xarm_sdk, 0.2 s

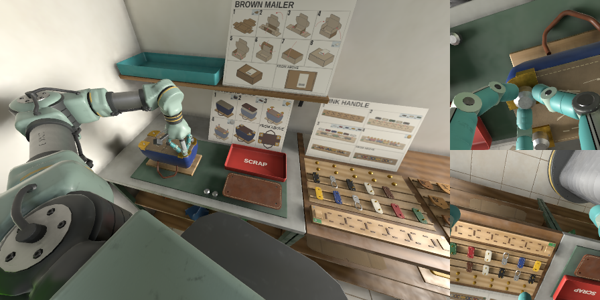R 330 -348 1117, 0 0 -100, 0 100 0, 142, tips 0 -82 147, 71 41 147, -71 41 147. L 379 412 958, -1 0 -100, -49 87 0, 19, tips 0 17 146, 15 -8 147, -15 -9 146. Base. Camera 93 41 1412, 60 35 -72, 50 -86 0
right.set_servo_cartesian([329.8, -348.0, 1117.1, -180.0, 0.1, -180.0])
right.set_gripper_position(850)
right.move_thumb(0.0, -81.8, 146.7)
right.move_index(70.7, 40.8, 146.7)
right.move_middle(-70.7, 40.8, 146.7)
left.set_servo_cartesian([379.3, 411.6, 957.9, 180.0, -0.4, -150.7])
left.set_gripper_position(112)
left.move_thumb(0.0, 17.4, 146.3)
left.move_index(14.9, -7.8, 146.7)
left.move_middle(-15.2, -9.3, 146.3)
base.move(0.0, 0.0, 0.0)

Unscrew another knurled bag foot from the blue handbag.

right.set_servo_cartesian([329.9, -347.7, 1117.1, -179.9, 0.1, -180.0])
left.set_servo_cartesian([380.2, 412.2, 958.7, 179.9, -0.5, -136.7])
left.set_gripper_position(28)
left.move_thumb(0.0, 14.9, 144.8)
left.move_index(10.9, -5.8, 144.7)
left.move_middle(-11.6, -7.3, 144.3)
base.move(0.0, -0.1, 0.0)
